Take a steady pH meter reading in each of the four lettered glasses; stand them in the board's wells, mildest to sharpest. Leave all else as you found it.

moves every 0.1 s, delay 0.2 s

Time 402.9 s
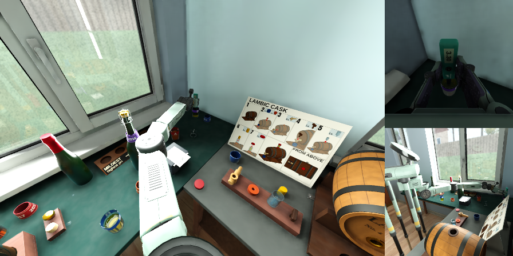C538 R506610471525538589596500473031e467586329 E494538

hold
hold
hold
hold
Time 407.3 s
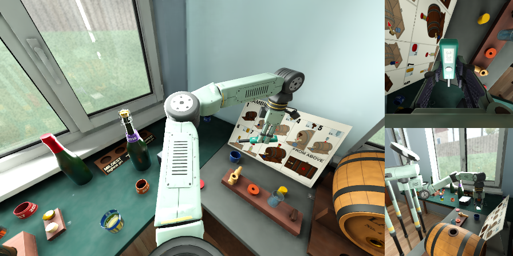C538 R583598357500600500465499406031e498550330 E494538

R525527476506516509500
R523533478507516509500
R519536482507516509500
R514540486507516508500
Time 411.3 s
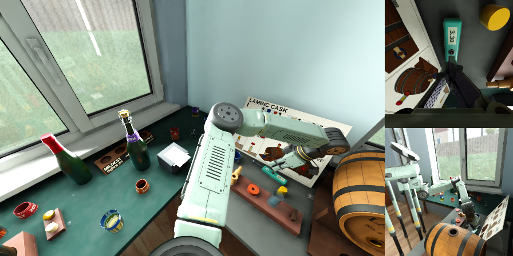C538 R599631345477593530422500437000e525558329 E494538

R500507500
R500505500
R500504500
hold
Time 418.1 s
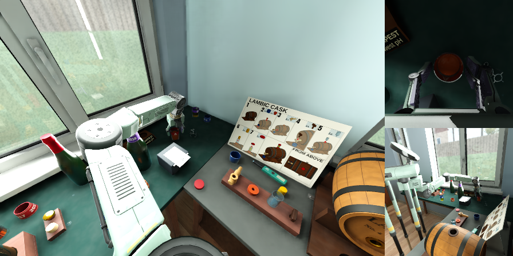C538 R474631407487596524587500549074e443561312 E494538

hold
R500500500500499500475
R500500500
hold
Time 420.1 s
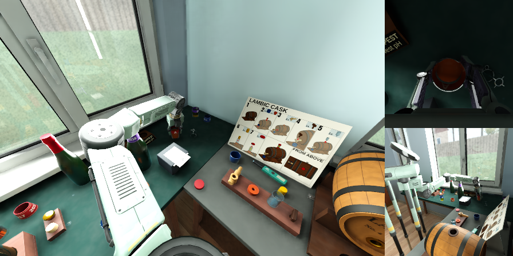C538 R474629409487596524587500549052e444561312 E494538

R479456484500501500500
R471460480500504500500e481489476
R468465478499506500500e477499475
R463470479499506500500
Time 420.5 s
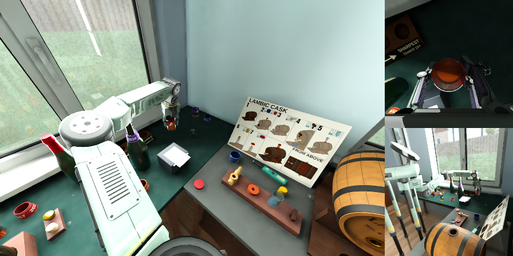C538 R467607404487596525588499548052e439551304 E494538

R459472480500506500500
R456474482500506500500
R455477486499506500500
R455482492499506500500
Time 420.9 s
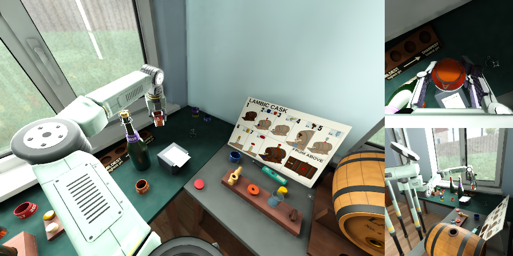C538 R454596396489596526591499541052e432550295 E494538

R457488496500505500500
R462493498500504501500
R471497500500503501500
R484500500
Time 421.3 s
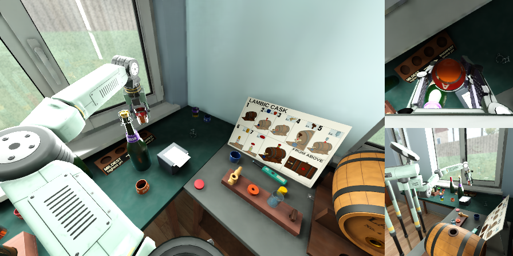C538 R433588392492596526595499532052e428549288 E494538

R494501500500501500500
hold
hold
R491502501500501500500
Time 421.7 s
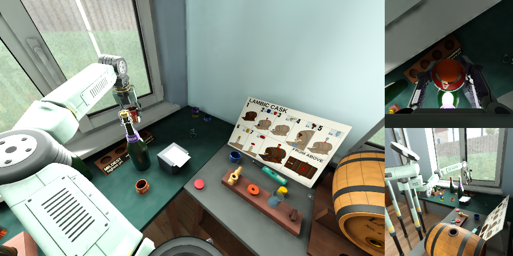C538 R427588391492596526596500529052e427550288 E494538

R480507502500502500500
R473516503500504500500
R472525504501505500500
R474535504501505500500
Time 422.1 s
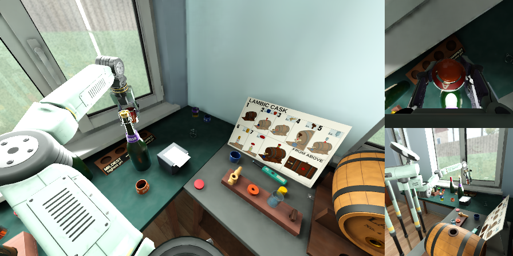C538 R423589392493596526596500528052e427551288 E494538

R479543503500505501500
R486547502500506501500
R492546502500505500500
R497541501500503500500
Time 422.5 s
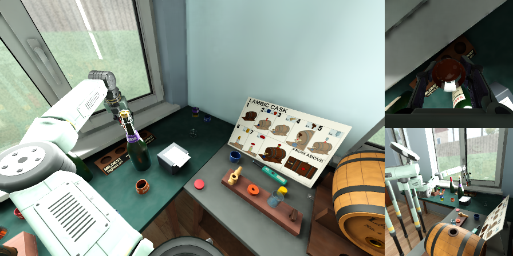C538 R412603393495596527598500521052e424560289 E494538

R499537500
R500530499
R500525499
R500519500
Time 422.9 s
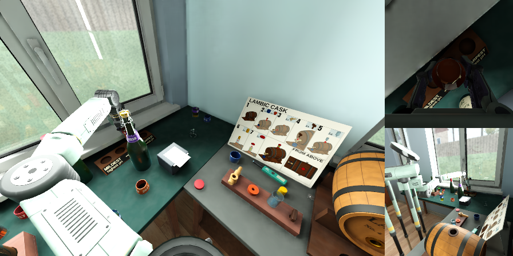C538 R410623394496596527599500515052e421570288 E494538

R500514500
R500507500
hold
hold
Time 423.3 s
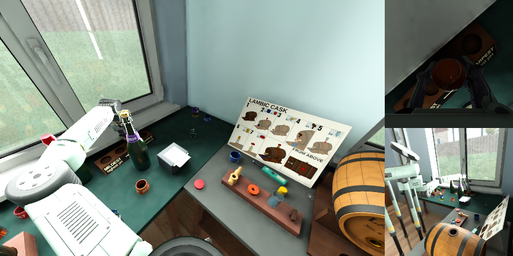C538 R410630394496596527599500516052e421573287 E494538

R501503500
R502502500
R502503500
hold
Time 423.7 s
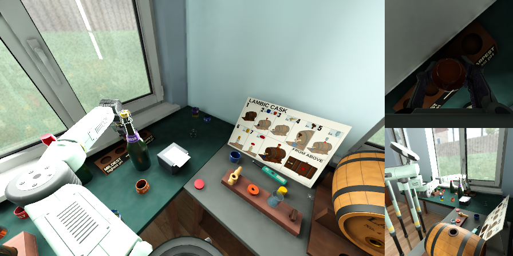C538 R410630394495596527599500516052e421573288 E494538

hold
R501501500
R501499500
hold
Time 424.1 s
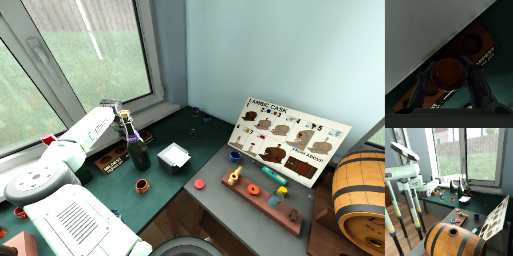C538 R410630394495596527599501516052e421573287 E494538

R502497500
R501499500
R501501500
R500503500
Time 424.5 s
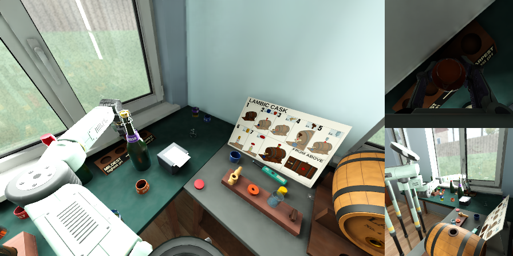C538 R410630394496596527599500516052e421573288 E494538

hold
R500501500
hold
hold
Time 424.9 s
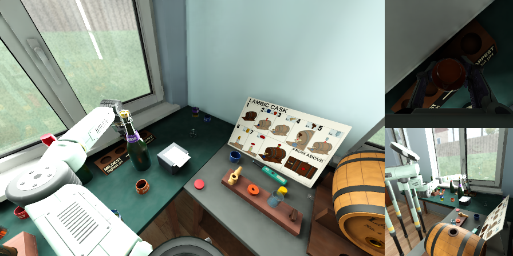C538 R410631394496596527599500516052e421573287 E494538

hold
R500500500500500500511
hold
hold
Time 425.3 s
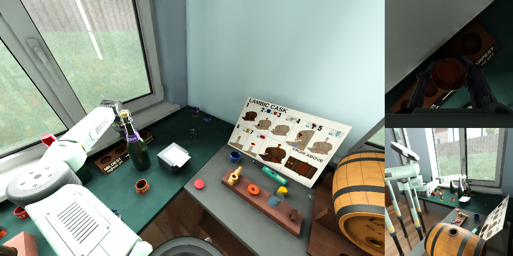C538 R410631394496596527599500516052e421573288 E494538

hold
R500494497
R501482494
R502468489500499500509
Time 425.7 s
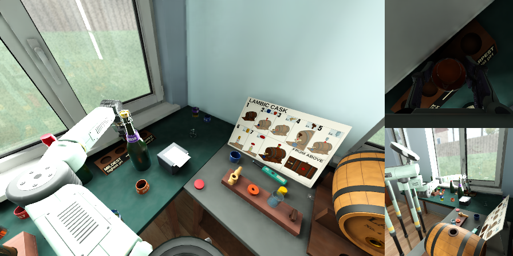C538 R410631394496596527599500516065e421573287 E494538

R502457485500497500500
R500453483501492500500
R499452483501486500500
R498452481501482500500
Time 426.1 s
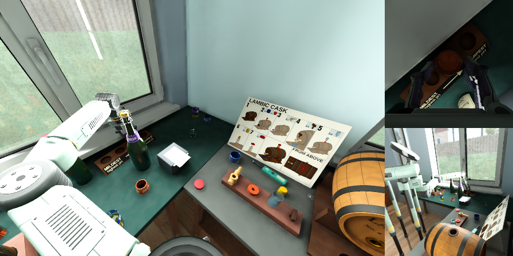C538 R411619390495596527598500518070e420567283 E494538

R496452481502481500500
R494452480502481501500
R493454480502482501500e504477486
R492455479502482501500e502486489
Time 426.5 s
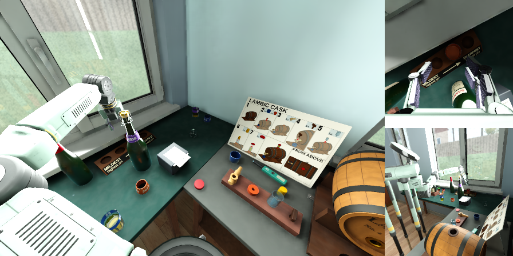C538 R410596381487595528590500543073e420552274 E494538

R489456476501481501500e503485489
R488457473501481501500e502487489
R487458470501481502500e501489487
R488465466501481502500e501488482
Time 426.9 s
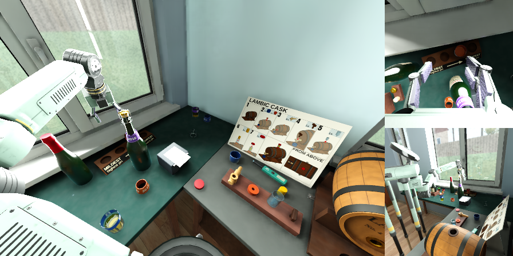C538 R407579373479594526577499563073e421546270 E494538

R490473460501481502500e499491477
R496485455501481502500e494501472
R502498452500481502500e491508469
R509511453500481502500e492508467
